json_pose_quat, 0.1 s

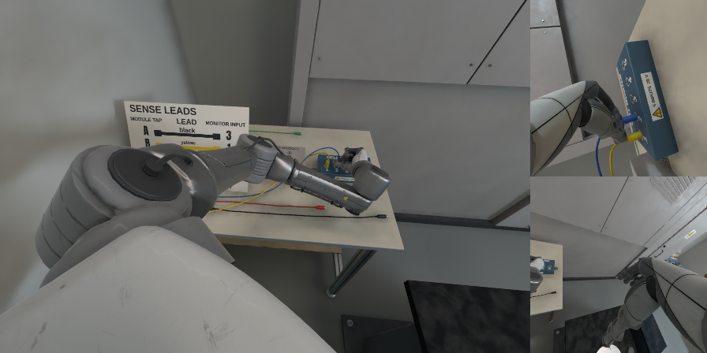R 542 -146 558, 0 0 -100, 100 0 0, 104, tips 9 -10 133, 25 112 135, 7 113 135, -11 113 131. L 712 295 80, 4 86 -51, -100 5 0, 0, tips 18 -43 122, 20 -58 123, 7 -48 69, -11 -45 61. Base. Head 46 51. Camera 107 53 707, 44 46 -77, 72 -70 0
{"right": {"position": [0.542, -0.146, 0.558], "rotation": [0.000, -0.707, -0.707, 0.000], "gripper": 0.104, "thumb": [0.009, -0.010, 0.133], "index": [0.025, 0.112, 0.135], "middle": [0.007, 0.113, 0.135], "ring": [-0.011, 0.113, 0.131]}, "left": {"position": [0.712, 0.295, 0.080], "rotation": [0.359, -0.598, 0.631, 0.341], "gripper": 0.000, "thumb": [0.018, -0.043, 0.122], "index": [0.020, -0.058, 0.123], "middle": [0.007, -0.048, 0.069], "ring": [-0.011, -0.045, 0.061]}, "base": [0.000, 0.000, 0.000], "head": [0.799, 0.882]}

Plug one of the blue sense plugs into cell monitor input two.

{"right": {"position": [0.544, -0.145, 0.558], "rotation": [0.000, -0.707, -0.707, 0.001]}, "left": {"position": [0.711, 0.296, 0.076], "rotation": [0.356, -0.596, 0.632, 0.342], "thumb": [0.022, -0.071, 0.107], "index": [0.025, -0.033, 0.106], "middle": [0.007, -0.048, 0.068], "ring": [-0.011, -0.047, 0.060]}}
